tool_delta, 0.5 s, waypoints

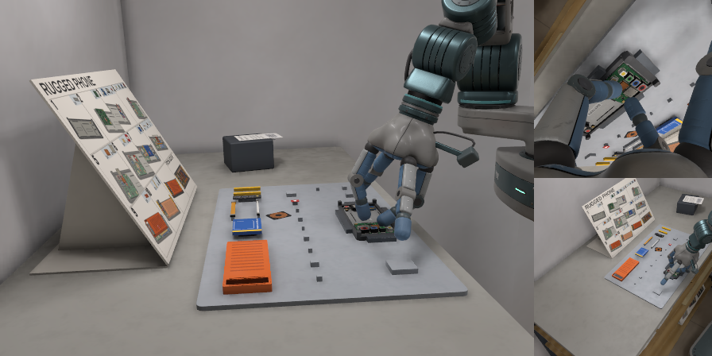R 161 253 755, -38 93 -1, -93 -38 -3, 11, tips 0 -15 157, 124 0 138, 0 15 157, -124 0 138. Camera 286, -1 24 97, 100 4 0

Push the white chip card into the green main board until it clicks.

R504500500503500500501t500500500i500500499m500500500r500500501
